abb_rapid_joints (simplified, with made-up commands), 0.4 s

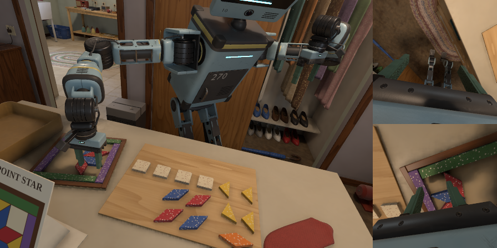R joints 121 107 -111 89 -92 74 20, 263 -697 839, 0 -1 -100, -61 -79 0, 51. L joints 122 36 -66 114 107 -113 83, 406 149 1112, 0 0 -100, 0 -100 0, 110. Torso joints 416. Base. Camera 859 -741 1362, -69 49 -53, 52 85 11
T_ROB_R: MoveAbsJ [121.2,107.3,-111.0,89.2,-91.8,74.0,20.1], v10, fine, tool0;
T_ROB_R: g_MoveTo 50.9;
T_ROB_L: MoveAbsJ [121.7,35.5,-65.5,114.2,107.0,-112.9,83.3], v10, fine, tool0;
T_ROB_L: g_MoveTo 110.0;
Set_torso [416.1];
Set_base [0.0,0.0,0.0];

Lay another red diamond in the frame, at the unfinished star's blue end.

T_ROB_R: MoveAbsJ [118.4,93.8,-109.4,89.5,-90.1,73.1,45.3], v300, fine, tool0;
